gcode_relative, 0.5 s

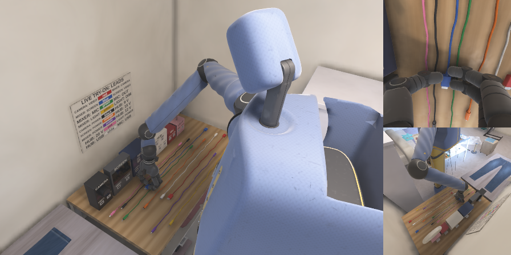R 562 -433 6, 2 5 -100, -97 23 -1, 11, tips 0 -20 158, 15 10 160, -15 16 160. Base. Camera 96 514 1234, 19 -76 -61, -96 -28 4

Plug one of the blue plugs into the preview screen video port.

G91 G1 X-0.1 Y-0.5 Z15.0 A0.0 B0.0 C0.0 S0.0
